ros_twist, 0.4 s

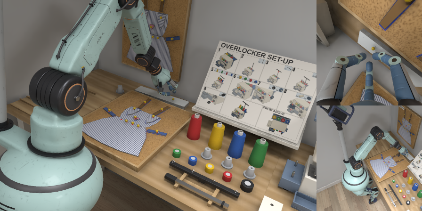R 602 -57 61, 54 -31 -78, 12 95 -30, 18, tips 0 -17 146, 14 9 147, -14 9 146. Base. Camera -525 -574 668, 78 40 -49, 50 -86 9

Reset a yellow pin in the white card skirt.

twist: {linear: {x: 0.006, y: -0.003, z: -0.009}, angular: {x: 0.45, y: 0.05, z: -0.52}}
gripper: {position: 0.018}
thumb: {thumb_x: 0.000, thumb_y: 0.000, thumb_z: 0.000}
index: {index_x: 0.000, index_y: 0.000, index_z: 0.000}
middle: {middle_x: 0.000, middle_y: 0.000, middle_z: 0.000}
cmd_vel: {linear: {x: 0.000, y: 0.000}, angular: {z: 0.000}}
